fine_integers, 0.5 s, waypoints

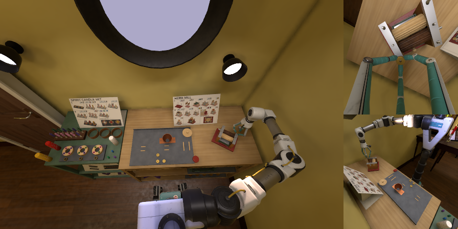R 500 -608 130, 0 0 -100, 100 -2 0, 20, tips 0 -17 199, 14 8 199, -14 8 199. Base. Camera 44 -19 1186, 54 -4 -84, -8 -100 -1
49991,-60795,12997,-22417,-21998,-35,2014,0,-1697,19864,1434,778,19891,-1414,775,19896,0,0,0

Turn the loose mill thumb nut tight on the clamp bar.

49928,-60817,13017,-18421,-25413,-40,2036,0,-1810,19866,1543,807,19902,-1544,840,19905,-4,5,0
